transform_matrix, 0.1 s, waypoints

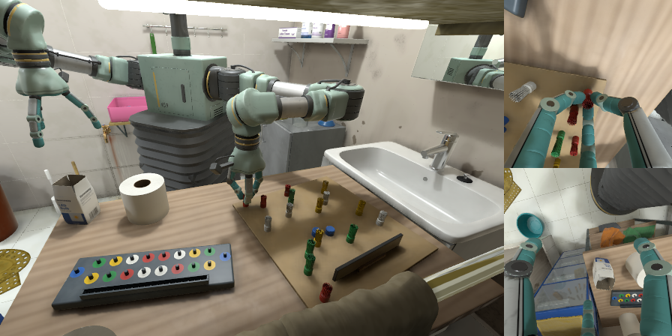R 449 -81 202, 0 0 -100, 0 100 0, 142, tips 0 -82 147, 71 41 147, -71 41 147. L 314 388 44, 0 0 -100, 3 -100 0, 9, tips 0 13 146, 11 -7 146, -10 -6 146. Base. Camera 784 590 413, -81 -32 -48, -38 92 3
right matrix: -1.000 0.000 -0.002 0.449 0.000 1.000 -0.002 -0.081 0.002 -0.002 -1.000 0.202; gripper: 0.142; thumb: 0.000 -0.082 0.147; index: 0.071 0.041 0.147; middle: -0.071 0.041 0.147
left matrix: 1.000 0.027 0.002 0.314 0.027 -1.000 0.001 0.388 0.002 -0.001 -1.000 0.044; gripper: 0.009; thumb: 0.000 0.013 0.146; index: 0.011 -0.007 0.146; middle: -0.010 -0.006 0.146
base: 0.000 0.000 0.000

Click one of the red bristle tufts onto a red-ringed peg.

right matrix: -1.000 0.000 0.000 0.449 0.000 1.000 -0.001 -0.081 0.000 -0.001 -1.000 0.202
left matrix: 1.000 0.018 0.000 0.362 0.018 -1.000 0.004 0.368 0.001 -0.004 -1.000 0.076; gripper: 0.000; thumb: 0.000 -0.004 0.137; index: -0.011 0.006 0.131; middle: 0.011 0.007 0.131
base: 0.000 0.000 -0.001
